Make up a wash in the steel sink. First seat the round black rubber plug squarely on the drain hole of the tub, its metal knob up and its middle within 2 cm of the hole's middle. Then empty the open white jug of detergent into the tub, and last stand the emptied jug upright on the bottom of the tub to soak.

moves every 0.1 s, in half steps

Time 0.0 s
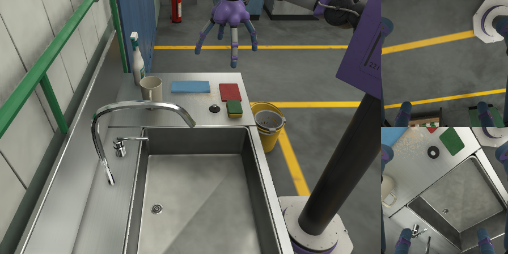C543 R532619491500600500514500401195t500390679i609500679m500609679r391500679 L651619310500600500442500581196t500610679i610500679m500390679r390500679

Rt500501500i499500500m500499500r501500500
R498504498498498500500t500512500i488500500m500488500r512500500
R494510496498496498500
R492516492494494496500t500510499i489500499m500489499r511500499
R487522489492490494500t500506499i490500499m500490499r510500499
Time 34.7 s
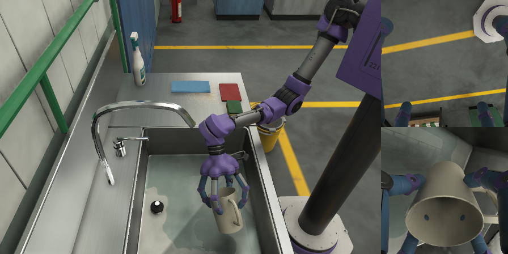C543 R530712384516580442460452422088t500447678i554500678m500555678r446500678 L651620310500600500442500581196t500610679i610500679m500390679r390500679

R499506516535496516500
R493508526535496516500
R488510539535496516500
R486510551535496516500
R485510557535496518500
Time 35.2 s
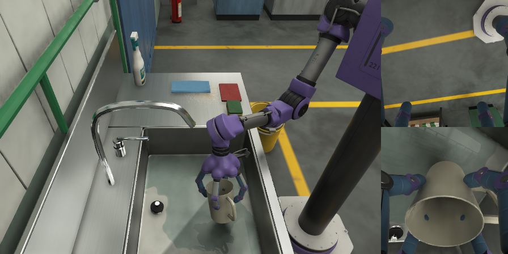C543 R527715395504595470468473409088t500447678i554500678m500555678r446500678 L651619310500600500442500581196t500610679i610500679m500390679r390500679

R483512561537496518500
R483514559535496516500
R485516555531496515500
R488526541523498513500
R495538522514498507500
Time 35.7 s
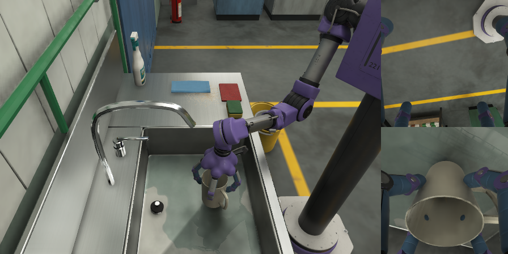C543 R523720409491599495473493404088t500447678i554500678m500555678r446500678 L651619310500600500442500581196t500610679i610500679m500390679r390500679

R498542508
R500534502
R500522500
R502516502
R502510500
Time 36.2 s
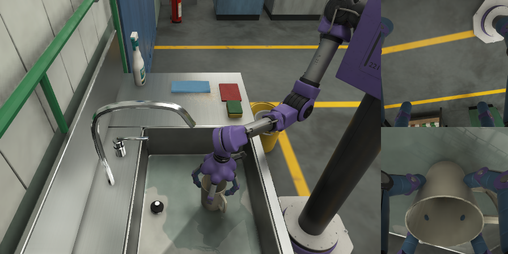C543 R523727410491600497473495404088t500447678i554500678m500555678r446500678 L651619310500600500442500581196t500610679i610500679m500390679r390500679

hold
hold
R500502500t500506498i491501498m500491498r508500498
Rt500499500i499500500m500499500r501500500
Rt500498500i502500500m500502500r498500500
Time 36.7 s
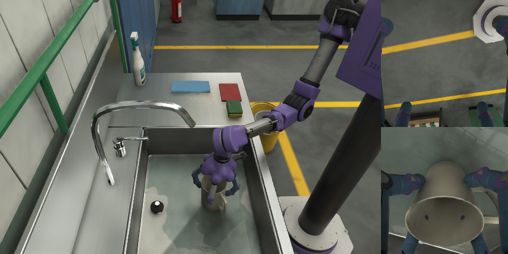C543 R523727410491600497473495404090t500446678i555500678m500556678r445500678 L651619310500600500442500581196t500610679i610500679m500390679r390500679

Rt500496500i504500500m500504500r496500500
Rt500489500i510500500m500510500r489500500
Rt500486500i513500500m500513500r487500500
Rt500490500i510500500m500509500r490500500
Ri505500500m500504500
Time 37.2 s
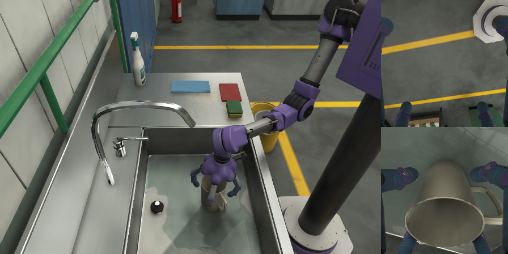C543 R523728410491600497473495404116t500432678i568500679m500568678r433500678 L651619310500600500442500581196t500610679i610500679m500390679r390500679

hold
hold
hold
hold
R500484500t500493501i507500501m500507501r493500501
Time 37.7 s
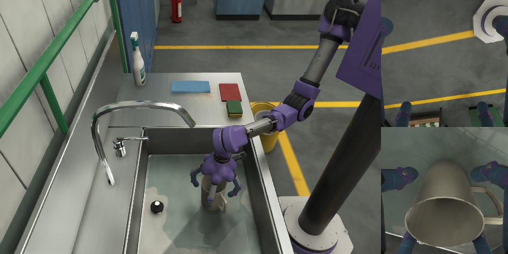C543 R523727410491600497473495404117t500432678i568500679m500568679r432500678 L651619310500600500442500581196t500610679i610500679m500390679r390500679

R500468500
R500452500i506500500m500506500
R500444500t500498500
R498434500
R498426500
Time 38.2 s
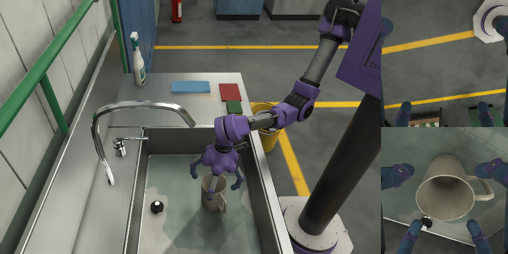C543 R523713410490599497473494404130t500425679i575500679m500575679r425500679 L651619310500600500442500581196t500610679i610500679m500390679r390500679

R500414500
R500406498
R500410500
R498422500
R498444500
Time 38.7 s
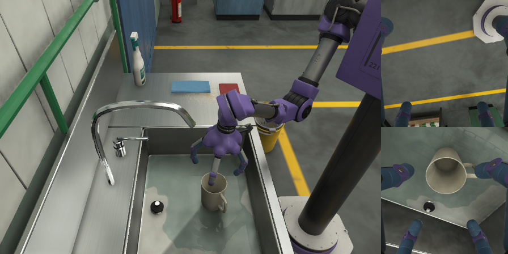C543 R523691410490599497473494404131t500425679i575500679m500575679r425500679 L651619310500600500442500581196t500610679i610500679m500390679r390500679

R498464498
R500484498502500500500
hold
hold
hold
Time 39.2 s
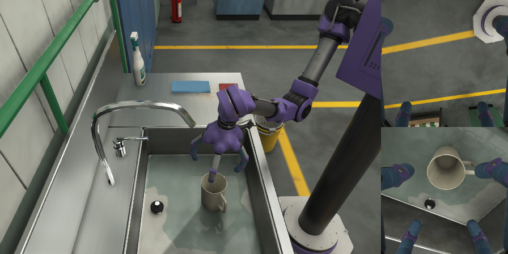C543 R523687410490599497473495404131t500425679i575500679m500575679r425500679 L651619310500600500442500581196t500610679i610500679m500390679r390500679

hold
hold
hold
hold
hold
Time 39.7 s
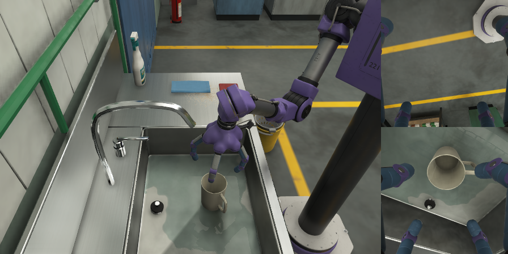C543 R523687410490599497473495404131t500425679i575500679m500575679r425500679 L651619310500600500442500581196t500610679i610500679m500390679r390500679

hold
hold
hold
hold
hold
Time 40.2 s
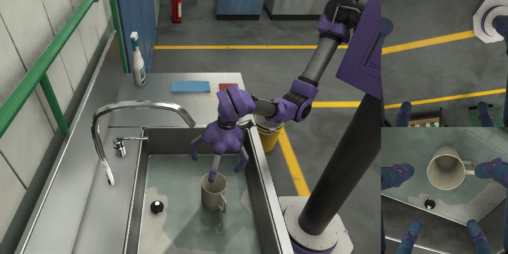C543 R523687410490599497473495404131t500425679i575500679m500575679r425500679 L651619310500600500442500581196t500610679i610500679m500390679r390500679

hold
hold
hold
hold
hold
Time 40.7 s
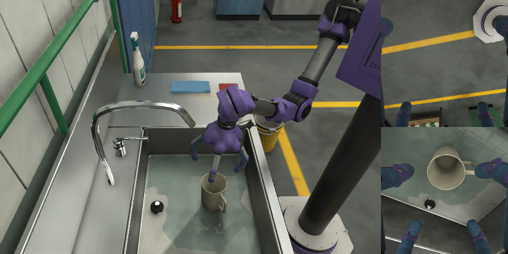C543 R523687410490599497473495404131t500425679i575500679m500575679r425500679 L651619310500600500442500581196t500610679i610500679m500390679r390500679

done
